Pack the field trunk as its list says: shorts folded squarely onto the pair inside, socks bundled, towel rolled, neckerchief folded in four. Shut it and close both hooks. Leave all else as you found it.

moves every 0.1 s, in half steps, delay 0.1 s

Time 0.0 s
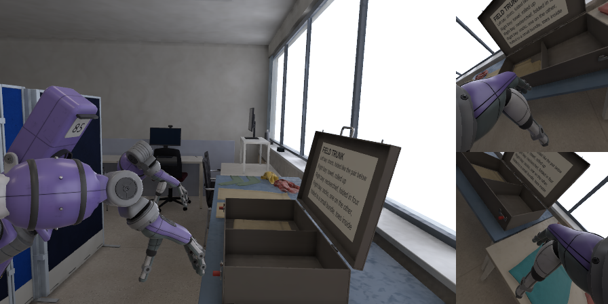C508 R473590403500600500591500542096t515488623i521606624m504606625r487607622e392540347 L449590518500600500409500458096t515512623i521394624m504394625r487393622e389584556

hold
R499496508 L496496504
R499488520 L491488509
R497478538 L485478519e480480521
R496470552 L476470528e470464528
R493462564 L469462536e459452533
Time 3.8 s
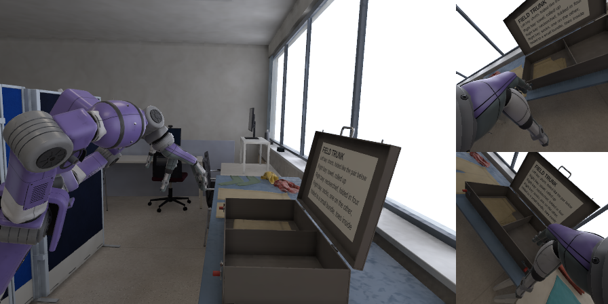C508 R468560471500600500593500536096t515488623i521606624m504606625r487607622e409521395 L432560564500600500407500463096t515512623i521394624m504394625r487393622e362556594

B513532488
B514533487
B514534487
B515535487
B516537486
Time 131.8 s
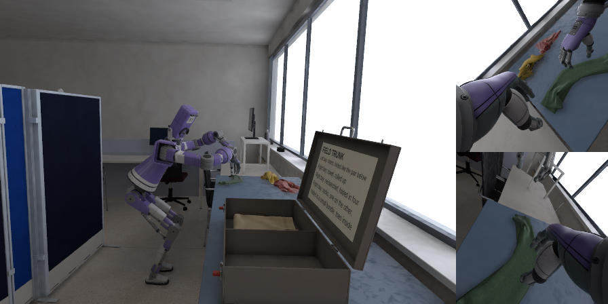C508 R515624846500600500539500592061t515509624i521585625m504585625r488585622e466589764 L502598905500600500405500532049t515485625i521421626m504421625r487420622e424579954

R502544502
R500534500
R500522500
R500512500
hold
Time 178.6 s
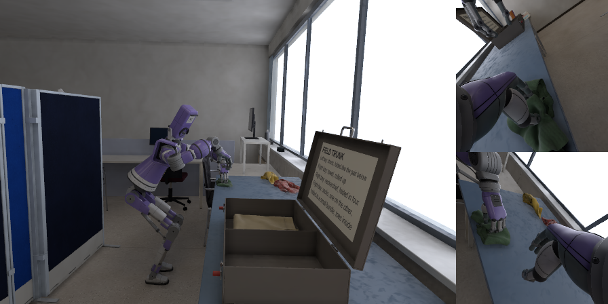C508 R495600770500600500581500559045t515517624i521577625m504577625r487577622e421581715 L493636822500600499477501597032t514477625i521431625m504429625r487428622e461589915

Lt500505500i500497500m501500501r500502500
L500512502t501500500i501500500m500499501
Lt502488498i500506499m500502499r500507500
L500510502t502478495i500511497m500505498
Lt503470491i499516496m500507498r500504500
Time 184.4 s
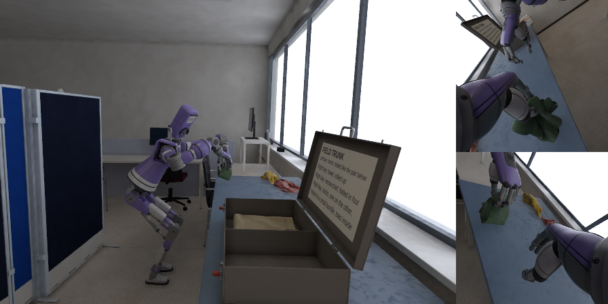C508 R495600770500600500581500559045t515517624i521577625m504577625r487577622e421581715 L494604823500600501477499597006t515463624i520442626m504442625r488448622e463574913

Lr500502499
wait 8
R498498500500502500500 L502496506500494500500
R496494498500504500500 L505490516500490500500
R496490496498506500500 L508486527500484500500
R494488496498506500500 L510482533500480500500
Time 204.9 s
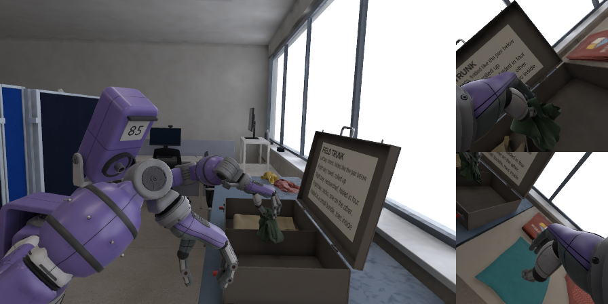C508 R492583384499600500598501522045t515517624i521577625m504577625r487577622e421576339 L541592503533595500407532518004t511462624i523445626m503441626r487449622e459570567

L521528512499496482500
L519526509499496480500t509463481i497523489m501515493
L516530507499496484500
L514534507
L510536505500500496500
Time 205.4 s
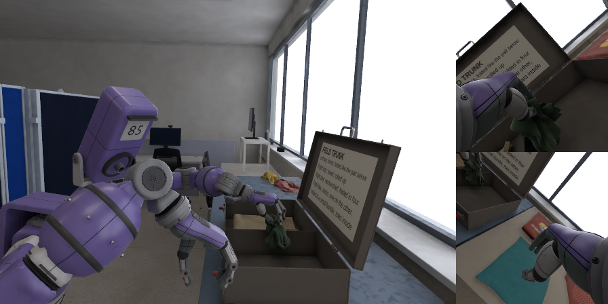C508 R492583384499600500598501522045t515517624i521577625m504577625r487577622e421576339 L547600505547588501412546515004t511462624i522444626m503441627r487449622e458576569

L504538504500500496500
L498540502500500496500
L492540499
L486536499500500500500
L480534501500500504500e491504507
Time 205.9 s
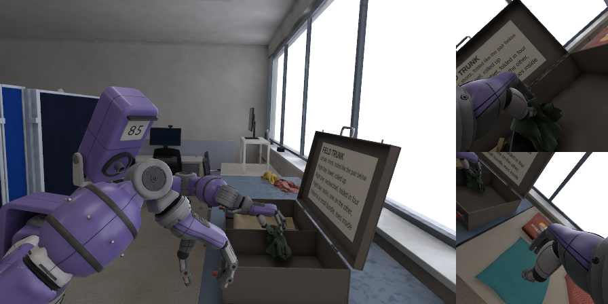C508 R492583384499600500598501522045t515517624i521577625m504577625r487577622e421576339 L548610506549587502414548515004t511462624i522444626m502441627r487449622e457581569

L474528500499500510500
L472520498499500514500
L468520498499500516500
L466518498499500516500
L466518500501498516500
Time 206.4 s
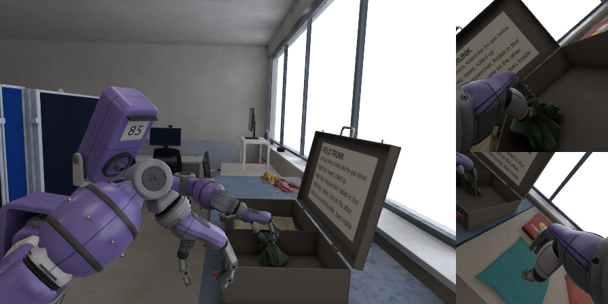C508 R492583384499600500598501522045t515517624i521577625m504577625r487577622e421576339 L541617506541591501410541515004t511462624i522444626m502441627r487449622e455582571

L466516500501500518500
L466516500498500522500
L466514498498500524500
L468514498500500522500
L470514498500500522500t509462480
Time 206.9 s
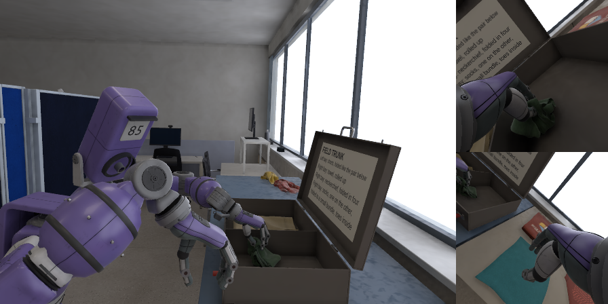C508 R492583384499600500598501522045t515517624i521577625m504577625r487577622e421576339 L531622505524597500404524514004t511462624i522445626m503441626r487449621e453581572

L474514500498500524500
L476512500498500522500
L478514498499500516500e502490498
L478514498501500514500
L484512501501498512500
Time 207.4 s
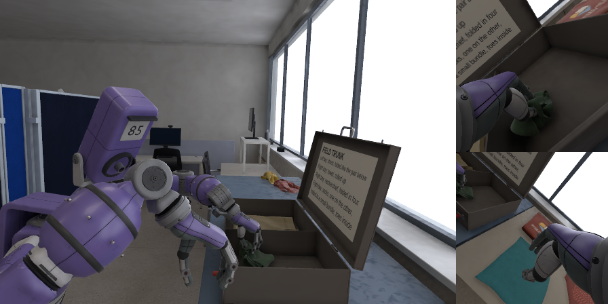C508 R492583384499600500598501522045t515517624i521577625m504577625r487577622e421576339 L523625505506600500401506515004t511463624i522445626m503442626r487450621e454579572

L490508499499498508500
hold
L498502500
hold
hold
L504502500t508462481
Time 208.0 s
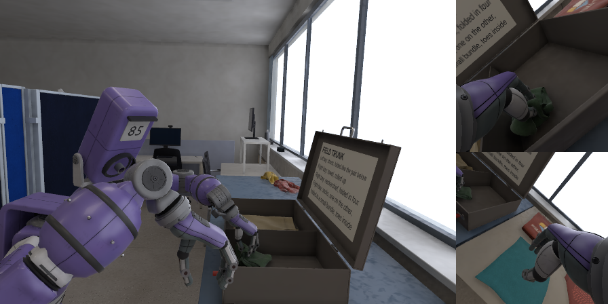C508 R492583384499600500598501522045t515517624i521577625m504577625r487577622e421576339 L520627505500600500401500514004t511463624i522445626m503442626r487450621e454579572

L508502501t506474489i498512494m502507496r500497500
Lt504499498i499494499m501493499r500485501
Lt504517501i499484500m501487499r500481501
Lt504521500i498480499m501485499r501479500
Lt502521500i499482499m501486499
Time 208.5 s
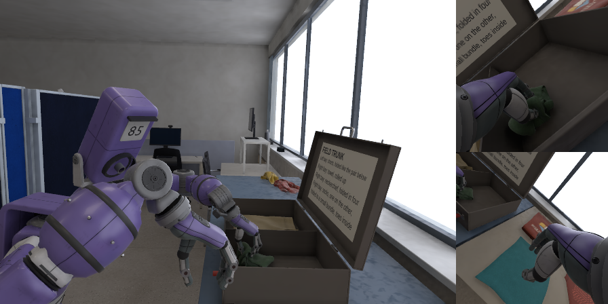C508 R492583384499600500598501522045t515517624i521577625m504577625r487577622e421576339 L521628505500600500401500514021t515470624i522435625m504433625r487434622e454579572

Lt500509500i500492500m500494500
Lt500501500i500499500r500498500
Li500502501
L500498500
L500490500
L502478500
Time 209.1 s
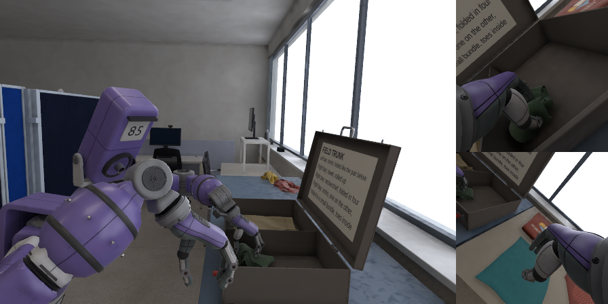C508 R492583384499600500598501522045t515517624i521577625m504577625r487577622e421576339 L521627505500600500401500514043t516483624i521424626m504424625r488424622e454579572

L502464500
L502452500
L502444500t499499500
L502440500
L498438500
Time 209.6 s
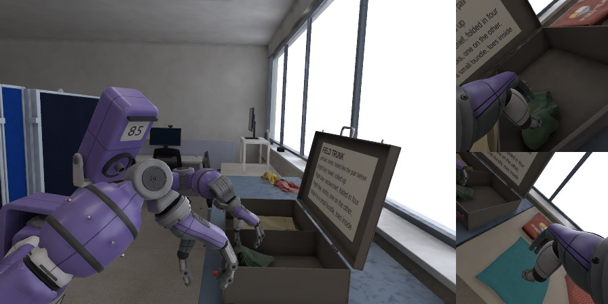C508 R492583384499600500598501522045t515517624i521577625m504577625r487577622e421576339 L522617505500600500401500514043t515482624i521424626m504424625r488424622e454575571

L494438500500502500500e498472500
L490440501500504500500e496470502
L486438503500506500500
L480440505500508502500
L476442504500508502500
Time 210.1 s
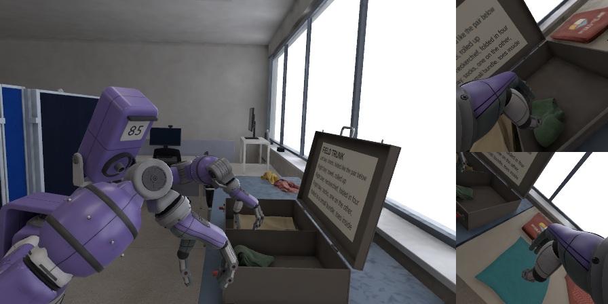C508 R492583384499600500598501522045t515517624i521577625m504577625r487577622e421576339 L520601505501600500401501516042t515482624i521424626m504424625r488424622e454569571

L476444504500508500500
L473444506502508500500
L473442506500508500500
L474444504500506502500
L478450504500506502500
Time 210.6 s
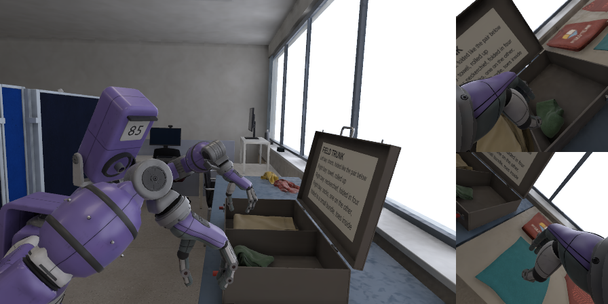C508 R492583384499600500598501522045t515517624i521577625m504577625r487577622e421576339 L513586507500600500403500524042t515482624i521424626m504424625r488424622e451564572

L482458503500506500500e492478499
L486470503500504500500
L490480501
L496490500500502500500
hold
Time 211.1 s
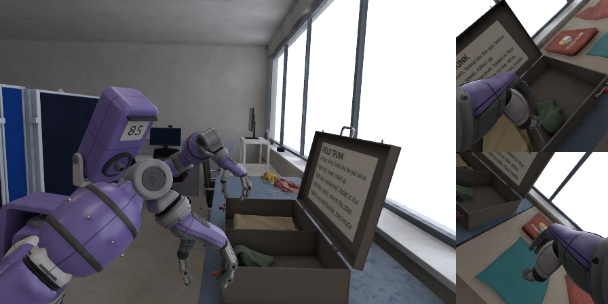C508 R492583384499600500598501522045t515517624i521577625m504577625r487577622e421576339 L508576508500600500404500527042t515482624i521424626m504424625r488424622e449560573

L500500500
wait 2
B500499500
B500498500
B500496500
B501494500
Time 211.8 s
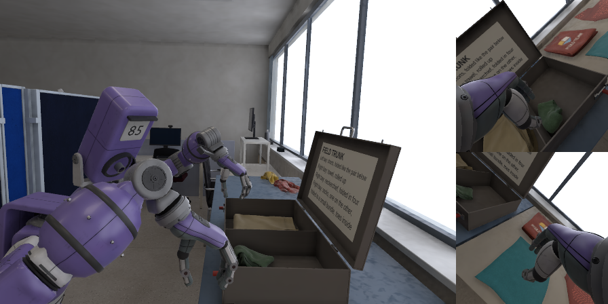C508 R492583384499600500598501522045t515517624i521577625m504577625r487577622e421576339 L508575507500600500404500528042t515482624i521424626m504424625r488424622e449560572

B501492500
B501490499
B501489499
B501487499
B501485500
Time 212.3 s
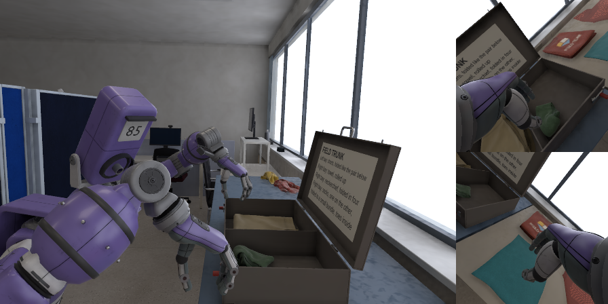C508 R492583379499600500598501521045t515517624i521577625m504577625r487577622e421576334 L508575502500600500404500528042t515482624i521424626m504424625r488424622e450560568

B501483500
B501482499
L500500500 B501480499
B502479499
B502477499
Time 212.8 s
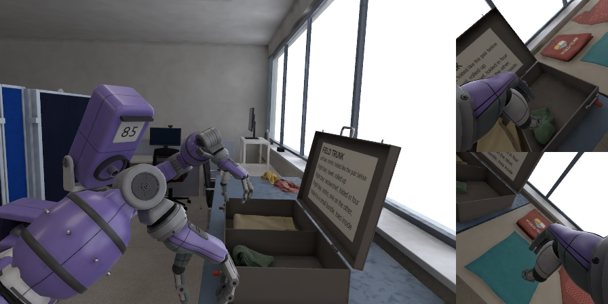C508 R492583370499600500598501521045t515517624i521577625m504577625r487577622e421576325 L509575493500600500404500529042t515482624i521424626m504424625r488424622e450560559

B502476499
B502474499
B502473499
B502471499
B502470499
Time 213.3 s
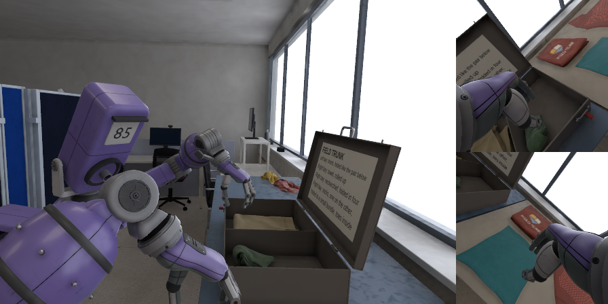C508 R492583356499600500598501521045t515517624i521577625m504577625r487577622e421576312 L509575480500600500404500529042t515482624i521424626m504424625r488424622e451560545

B502469498
B503468498
B503466499
B503466499
B502464498
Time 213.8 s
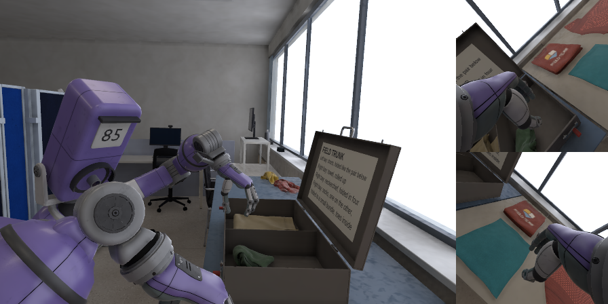C508 R493583339499600500598501520045t515517624i521577625m504577625r487577622e421576295 L510575462500600500404500529042t515482624i521424626m504424625r488424622e452560528

B503464498
B503463499
B503463499
B503461498
B503460498
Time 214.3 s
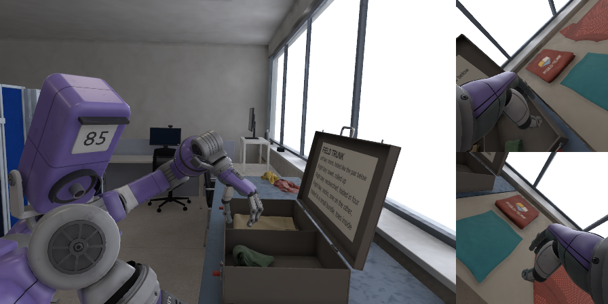C508 R493583319499600500598501520045t515517624i521577625m504577625r487577622e421576275 L511575442500600500405500530042t515482624i521424626m504424625r488424622e453560508

B503459498
B503459498
B503459498
B503459499
B503459499
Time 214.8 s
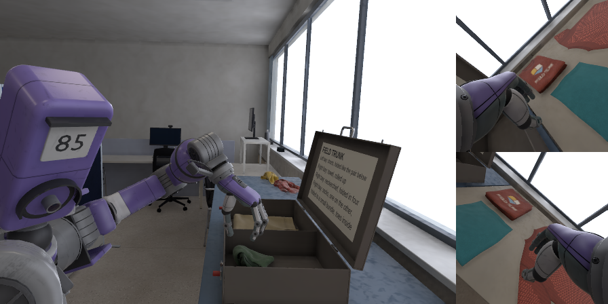C508 R492583297499600500598501519045t515517624i521577625m504577625r487577622e420576253 L511575420500600500405500531042t515482624i521424626m504424625r488424622e454560486

B503458498
B503458498
B503458498
B503458498
B503458498
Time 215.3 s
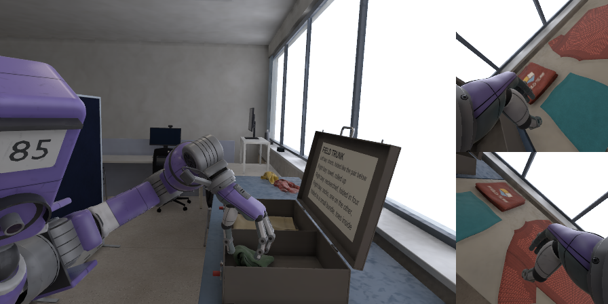C508 R492583274499600500598501518045t515517624i521577625m504577625r487577622e420576231 L512575397500600500405500531042t515482624i521424626m504424625r488424622e455560463

B504458498
B504459498
B503458498
B503459499
B503459499
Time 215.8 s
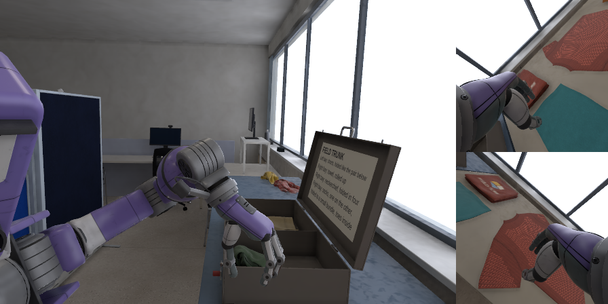C508 R492583251499600500598501518045t515517624i521577625m504577625r487577622e419576208 L512575373500600500405500532042t515482624i521424626m504424625r488424622e456560441

B503460498
B503461498
B503461498
B503462499
B503463499
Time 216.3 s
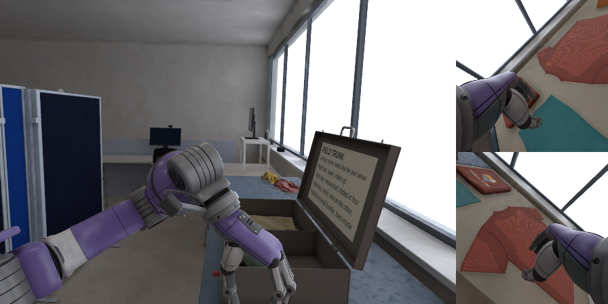C508 R491583229499600500599501517045t515517624i521577625m504577625r487577622e418576187 L512575352500600500405500532042t515482624i521424626m504424625r488424622e456560419

B503464498
B502465498
B502466498
B503467499
B503468499
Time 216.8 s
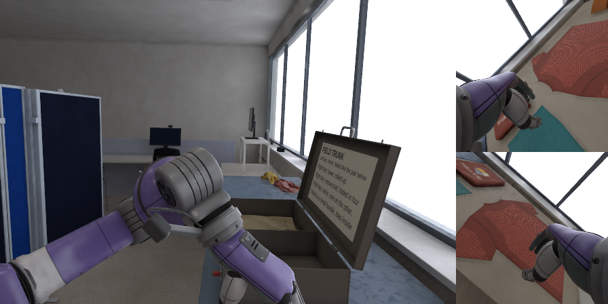C508 R490583209499600500599501517045t515517624i521577625m504577625r487577622e417576167 L512575331500600500406500533042t515482624i521424626m504424625r488424622e457560399

B502468499
B502470499
B502472499
B502474499
B502475499
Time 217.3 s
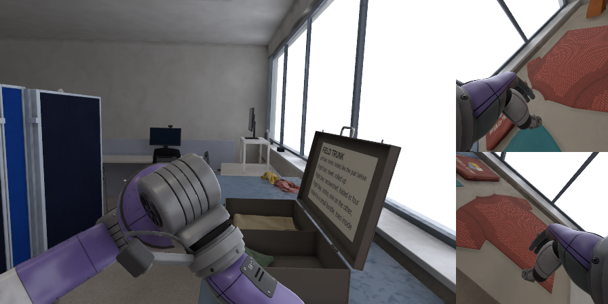C508 R490583192500600500599501516045t515517624i521577625m504577625r487577622e416576151 L512575315500600500406500533042t515482624i521424626m504424625r488424622e457560383

B502476499
B502477499
B502478499
B501480499
B501482499
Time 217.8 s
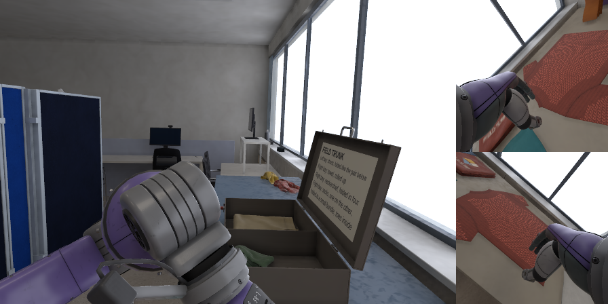C508 R489583179499600500599501516045t515517624i521577625m504577625r487577622e416576138 L512575301500600500406500534042t515482624i521424626m504424625r488424622e457560370

B501485499
B501486499
B501487499
B501489500
B501490500
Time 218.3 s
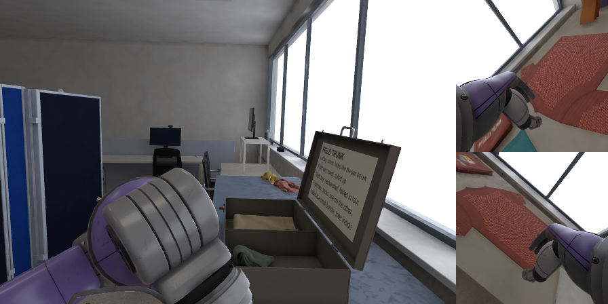C508 R489583171499600500599501515045t515517624i521577625m504577625r487577622e415576130 L512575293500600500406500534042t515482624i521424626m504424625r488424622e457560361

B501492500
B501494500
B500496500
hold
hold
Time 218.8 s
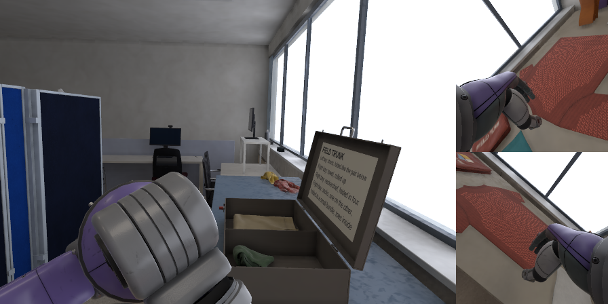C508 R489583167499600500599501515045t515517624i521577625m504577625r487577622e415576126 L512575289500600500406500534042t515482624i521424626m504424625r488424622e457560357

hold
hold
hold
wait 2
B500497499
B500494497
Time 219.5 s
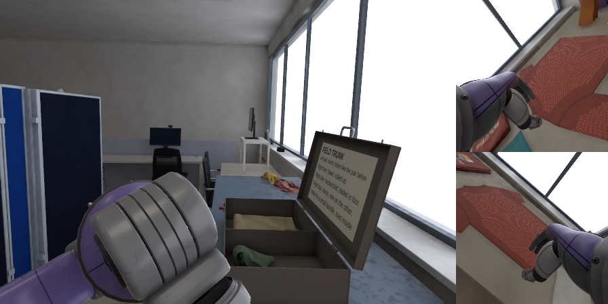C508 R488583167499600500599501515045t515517624i521577625m504577625r487577622e415576126 L512575289500600500406500534042t515482624i521424626m504424625r488424622e457560357

B501490495
B501486494
B501483493
B501479491
B502477490
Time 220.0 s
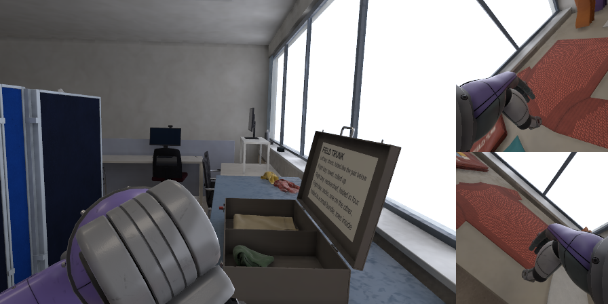C508 R487583159499600500599501514045t515517624i521577625m504577625r487577622e412576120 L513575281500600500407500536042t515482624i521424626m504424625r488424622e459560350

B502474489
B502472488
B501469486
B501466485
B502464484
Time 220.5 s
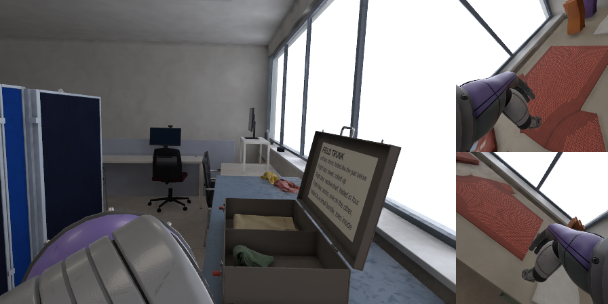C508 R482583140499600500600501509045t515517624i521577625m504577625r487577622e406576104 L513575261500600500408500540042t515482624i521424626m504424625r488424622e462560333

B502463484
B502462484
B502461484
B502461483
B502460482
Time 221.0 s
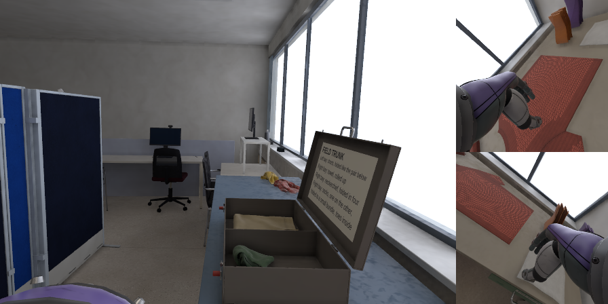C508 R474583115499600500600501503045t515517624i521577625m504577625r487577622e396576083 L512575233500600500411500545042t515482624i521424626m504424625r488424622e466560308

B502460482
B502461483
B502461483
B503462484
B502464484
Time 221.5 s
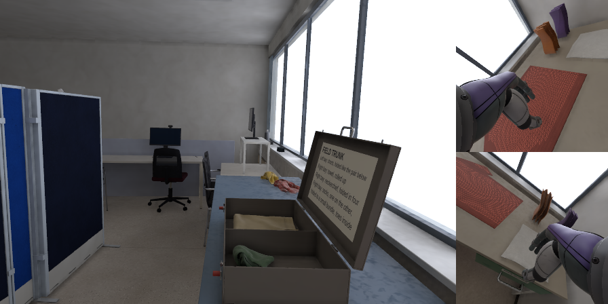C508 R463583088499600500600501497045t515517624i521577625m504577625r487577622e383576061 L509575204500600500414500551042t515482624i521424626m504424625r488424622e468560281

B502466485
B502467486
B502469487
B501472488
B501476489
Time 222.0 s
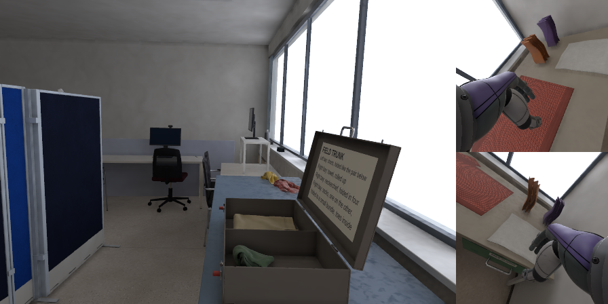C508 R453583065499600500600501492045t515517624i521577625m504577625r487577622e372576043 L505575178500600500417500555042t515482624i521424626m504424625r488424622e468560258

B501478490
B502481491
B501484493
B501487495
B501491496
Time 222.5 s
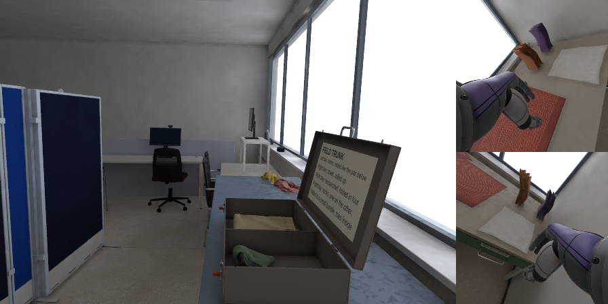C508 R446583052499600500599501488045t515517624i521577625m504577625r487577622e364576033 L502575163500600500419500558042t515482624i521424626m504424625r488424622e468560244

B500495497
hold
hold
hold
hold
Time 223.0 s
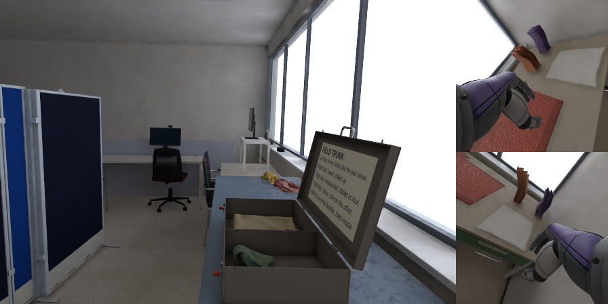C508 R444583049499600500599501487045t515517624i521577625m504577625r487577622e362576031 L501575160500600500419500559042t515482624i521424626m504424625r488424622e467560241

hold
hold
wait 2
B500501500
B499503500
B499504501
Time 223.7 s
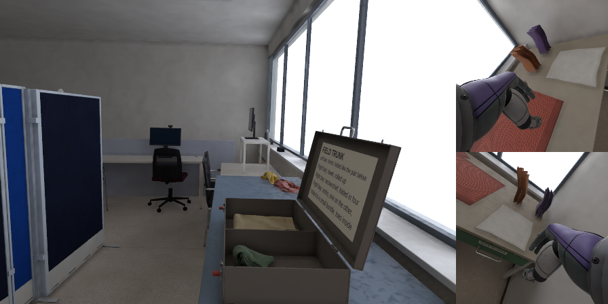C508 R444583049499600500599501487045t515517624i521577625m504577625r487577622e362576031 L501575160500600500419500559042t515482624i521424626m504424625r488424622e468560241

B499505501
B499506501
B499507501
B498509502
B498510502
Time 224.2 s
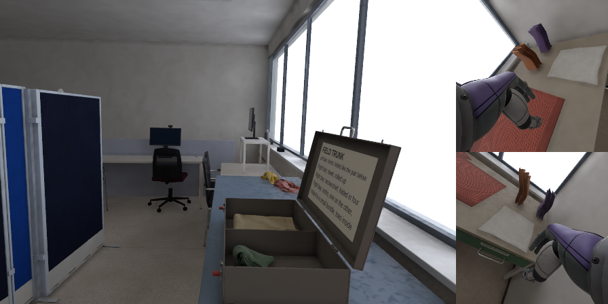C508 R445583053499600500599501488045t515517624i521577625m504577625r487577622e363576033 L502575164500600500419500559042t515482624i521424626m504424625r488424622e468560244

B498511502
B498512502
B497513502
B497514502
B497515502
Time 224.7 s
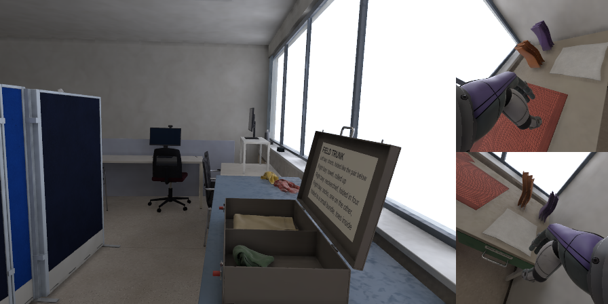C508 R447583060499600500599501488045t515517624i521577625m504577625r487577622e365576039 L503575171500600500419500558042t515482624i521424626m504424625r488424622e468560251

B497516503
B497517503
B496519503
B496520503
B496521504
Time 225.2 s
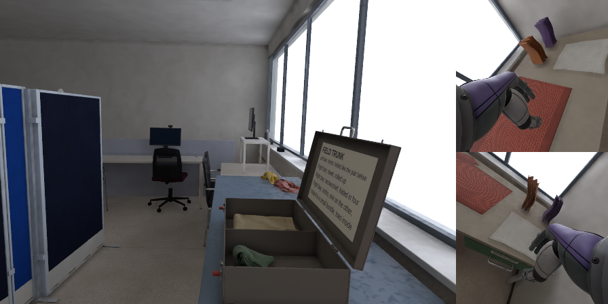C508 R450583070499600500599501489045t515517624i521577625m504577625r487577622e368576048 L504575182500600500418500557042t515482624i521424626m504424625r488424622e469560261

B495522504
B495523504
B495523504
B495524504
B495526504
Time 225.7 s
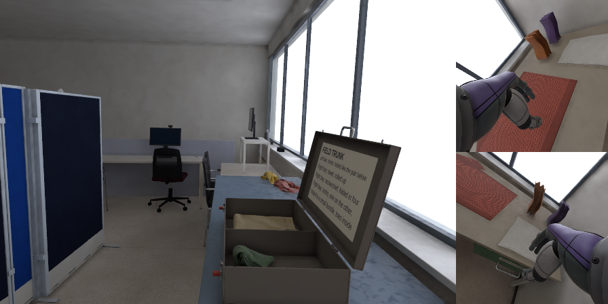C508 R453583083499600500600501491045t515517624i521577625m504577625r487577622e372576060 L506575196500600500417500556042t515482624i521424626m504424625r488424622e470560274

B495527504
B495528505
B494529505
B494529505
B494530505
